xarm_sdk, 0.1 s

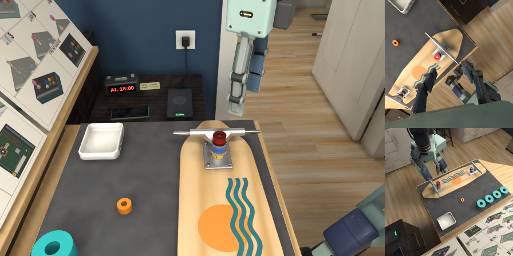R 368 -245 174, 0 0 -100, -73 -68 0, 74. Base. Camera 603 149 466, -25 -73 -64, -95 32 0
arm.set_servo_cartesian([368.1, -244.6, 174.4, 179.8, 0.0, -47.2])
arm.set_gripper_position(458)
base.move(0.0, 0.0, 0.0)

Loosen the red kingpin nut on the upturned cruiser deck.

arm.set_servo_cartesian([375.3, -243.7, 172.4, 180.3, 0.1, -71.2])
arm.set_gripper_position(243)
